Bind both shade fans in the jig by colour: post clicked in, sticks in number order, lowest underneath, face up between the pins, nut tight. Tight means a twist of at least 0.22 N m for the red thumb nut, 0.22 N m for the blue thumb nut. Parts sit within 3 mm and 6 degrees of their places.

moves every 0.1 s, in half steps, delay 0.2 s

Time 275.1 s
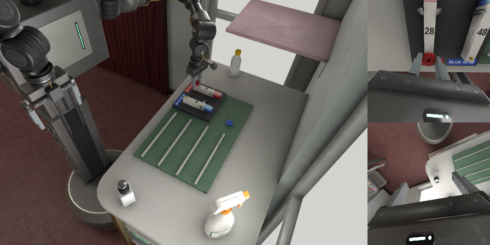C550 R412637374500600500563500577110e370555328 L518720501500600500422500437032e504624553

L500500500500524498500
hold
hold
L500500500500542500500
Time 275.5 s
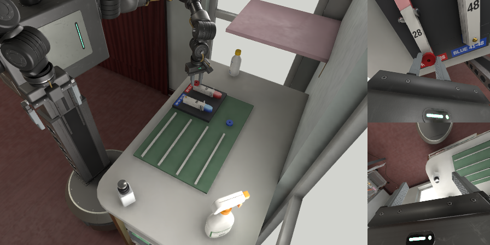C550 R412637374500600500563500577110e370556328 L518720501500600500408500460032e504624553

L500500500500588500500
L500500500500606498500
L500500500500606498500
L500500500500606500500
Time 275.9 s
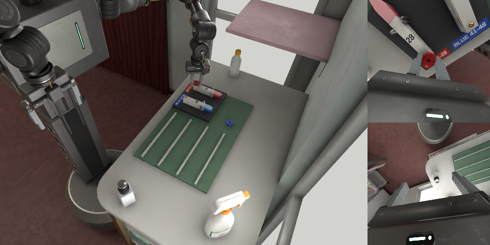C550 R412637374500600500563500577110e370556328 L518720501500600500400500510032e504624553

L500500500500602498500
L500500500500576498500
L500500500500548500500e502496498
L500500500500536498500
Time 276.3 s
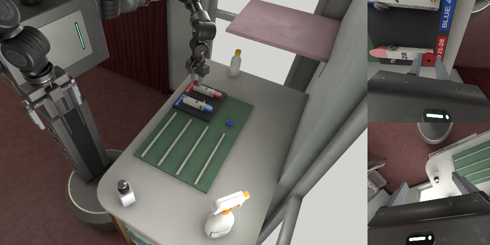C550 R412637374500600500563500577110e370556328 L518720501500600500430500571032e504624552

L500500500500532498500
L500500500500532500500
L500500498500532500500e506482498
L500500500500526498500e508478492
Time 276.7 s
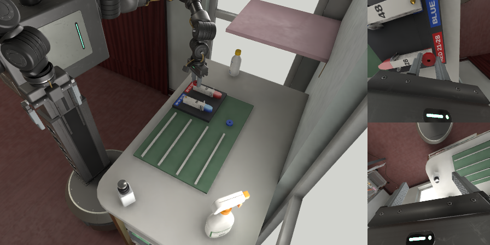C550 R412637374500600500563500577110e370556328 L518720501500600500450499587032e504623552

hold
hold
hold
hold
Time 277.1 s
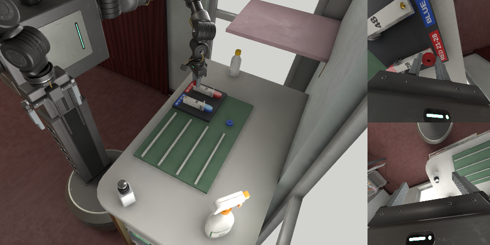C550 R412637374500600500563500577110e370556328 L518720501500600500460500592032e505621551

L500500500500500500510
L500500500500500500508
hold
hold
L500500500500474498500
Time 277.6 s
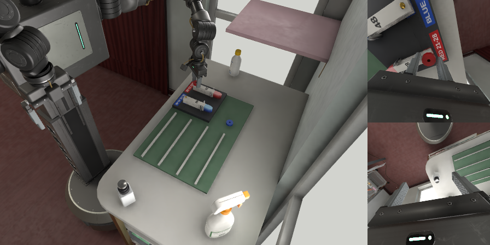C550 R412637374500600500563500577110e370556328 L518720501500600500460499592040e506621551

L500500500500428498500
L500500500498396500500
L498500500498386500500e500494502
L498500500500382500500
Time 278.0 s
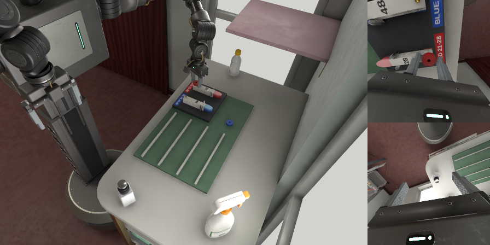C550 R412637374500600500563500577110e370556328 L518720501500600500425500566040e505621552

L500498498500384500500
L500500500500382500500
L500500500500382500500
L500500500500382500500
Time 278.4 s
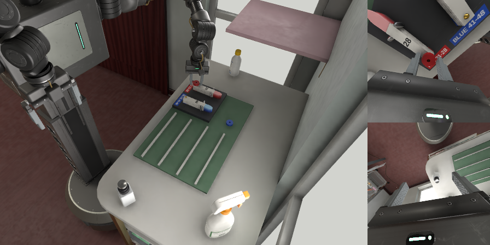C550 R412637374500600500563500577110e370556328 L518720501500600500401500485040e505621551

L500500500498384500500
L500500500498382500500
L498500500500384500500e502494500
L500498500500384500500
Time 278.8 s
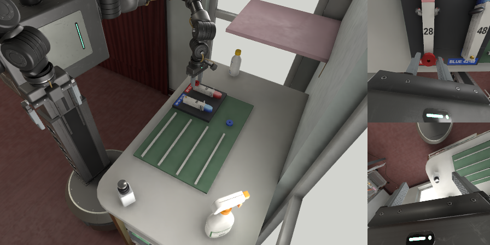C550 R412637374500600500563500577110e370556328 L518721501500600500448500415040e505622552

L500498498500384500500
L500500500500384500500
L500500500500382500500
L500500502500382500500
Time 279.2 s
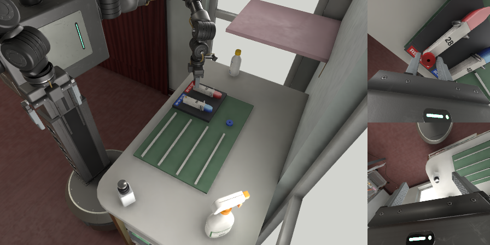C550 R412637374500600500563500577110e370556328 L518720500500600500531500405040e505622552

L500500500500382500500
L500500500500384500500
L500500500500384500500e502494500
L498500500500384500500
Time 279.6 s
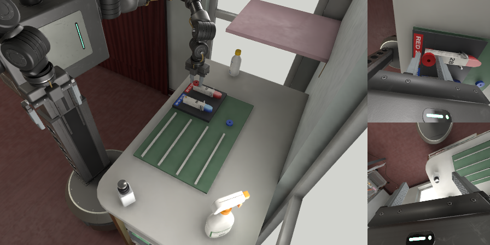C550 R412637374500600500563500577110e370556328 L518720501500600500593500462040e505623552

L500498498498384500500
L500500500498384500500
L500500500500382500500
L500500500500382500500
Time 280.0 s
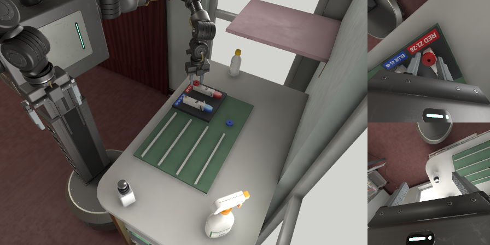C550 R412637374500600500563500577110e370556328 L518720501500600500589500546040e505622552

L500500500500382500500
L500500500500404500500
L498500500500440500500
L498500500498466500500
